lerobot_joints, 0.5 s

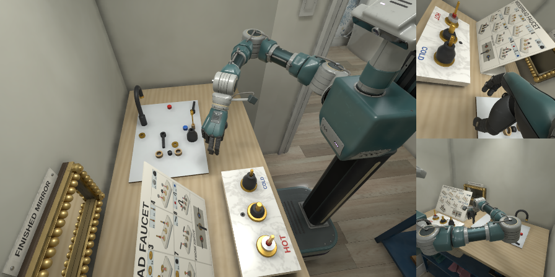R joints 99 54 -96 117 95 -52 1, 479 -55 116, 1 0 -100, 47 88 1, 55, tips 15 12 124, 24 82 125, 6 82 125, -10 40 66, -21 39 59. Torso joints 581. Base. Camera 566 456 717, -7 -67 -74, -99 12 -2
{"j1.pos": 99.4, "j2.pos": 53.6, "j3.pos": -95.8, "j4.pos": 116.7, "j5.pos": 94.5, "j6.pos": -51.7, "j7.pos": 1.2, "grip.pos": 57, "thumb_x.pos": 15.2, "thumb_y.pos": 11.8, "thumb_z.pos": 124.0, "index_x.pos": 24.1, "index_y.pos": 81.6, "index_z.pos": 125.3, "middle_x.pos": 5.9, "middle_y.pos": 81.6, "middle_z.pos": 125.4, "ring_x.pos": -9.9, "ring_y.pos": 40.1, "ring_z.pos": 65.6, "little_x.pos": -21.1, "little_y.pos": 39.0, "little_z.pos": 59.3, "t1.pos": 581.0, "forward.pos": 0.0, "left.pos": 0.0, "turn_left.pos": 0.0}

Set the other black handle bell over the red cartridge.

{"j1.pos": 91.3, "j2.pos": 49.5, "j3.pos": -88.7, "j4.pos": 84.6, "j5.pos": 124.6, "j6.pos": -77.9, "j7.pos": -69.7, "grip.pos": 57, "thumb_x.pos": 15.3, "thumb_y.pos": 11.9, "thumb_z.pos": 124.1, "index_x.pos": 24.0, "index_y.pos": 81.8, "index_z.pos": 125.3, "middle_x.pos": 5.9, "middle_y.pos": 81.6, "middle_z.pos": 125.4, "ring_x.pos": -9.9, "ring_y.pos": 40.1, "ring_z.pos": 65.8, "little_x.pos": -20.9, "little_y.pos": 39.6, "little_z.pos": 58.6, "t1.pos": 584.1, "forward.pos": 0.0, "left.pos": 0.1, "turn_left.pos": 0.0}
